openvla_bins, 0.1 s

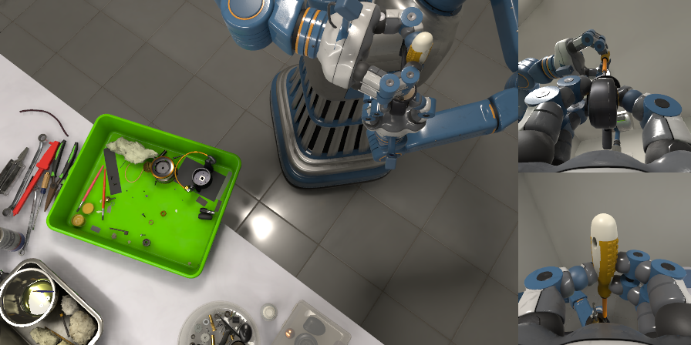R 191 -138 503, 93 32 -18, -34 94 -7, 12, tips 0 -18 107, 15 17 109, -15 16 109. L 224 -115 651, -20 -23 -95, 97 12 -23, 23, tips 0 23 115, 16 -22 117, -15 -23 117. Camera 901, 0 -31 -95

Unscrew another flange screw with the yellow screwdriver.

129 128 128 130 128 135 0 128 128 128 128 128 128 128 128 128 126 128 128 122 119 90 16 128 128 128 128 128 128 128 128 128
